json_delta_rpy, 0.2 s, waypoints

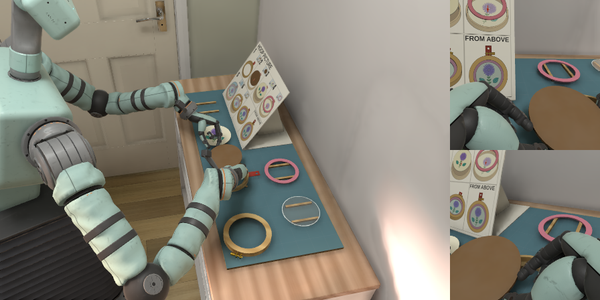R 525 -236 51, 8 75 -66, 97 -20 -11, 10, tips 13 24 105, 12 56 106, 5 37 63. L 548 -118 52, -22 -72 -66, -97 20 11, 10, tips 13 -23 104, 12 -55 105, 6 -37 63. Base. Camera 63 -907 884, 41 61 -68, 84 -55 1

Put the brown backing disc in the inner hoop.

{"right": {"position": {"x": -13.9, "y": -36.1, "z": 0.1}, "rotation": {"roll": 0.0, "pitch": 0.1, "yaw": 0.2}, "thumb": {"thumb_x": 0.1, "thumb_y": 0.1, "thumb_z": 0.0}, "index": {"index_x": 0.8, "index_y": -0.3, "index_z": -0.3}, "middle": {"middle_x": -0.1, "middle_y": -0.1, "middle_z": 0.4}}, "left": {"position": {"x": -14.0, "y": -38.4, "z": -0.8}, "rotation": {"roll": -0.3, "pitch": 0.0, "yaw": -0.2}, "thumb": {"thumb_x": 0.2, "thumb_y": 0.1, "thumb_z": 0.0}, "index": {"index_x": 0.9, "index_y": -0.5, "index_z": -0.6}, "middle": {"middle_x": 0.0, "middle_y": 0.0, "middle_z": 0.1}}}
